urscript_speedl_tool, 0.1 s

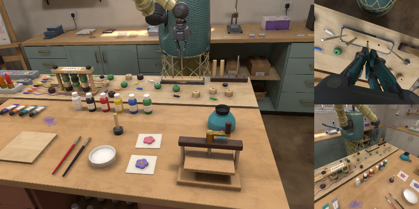R 104 448 1289, 0 100 0, 98 0 -20, 7. Base. Camera 1467, -4 51 86, 100 7 0

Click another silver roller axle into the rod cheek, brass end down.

speedl(in_tool([0.015, 0.006, 0.098, 0.00, 0.00, 0.00]), a=5)
rq_move(255)
set_base([0.000, 0.000, 0.00])
